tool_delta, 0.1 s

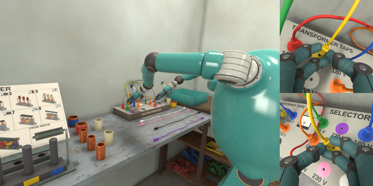R 153 310 1278, -73 69 3, 31 29 90, 0, tips 0 -8 144, 12 12 147, -12 -2 143. L -56 315 1156, -50 67 54, 53 -26 81, 0, tips 0 6 144, 12 -14 147, -12 1 143. Base. Camera 411, 1 21 98, 100 -5 0

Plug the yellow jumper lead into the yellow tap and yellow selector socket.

R495502505500500500500t500512495i500482492m500495498 L495498505500500500500t500487493i500517493m500504497
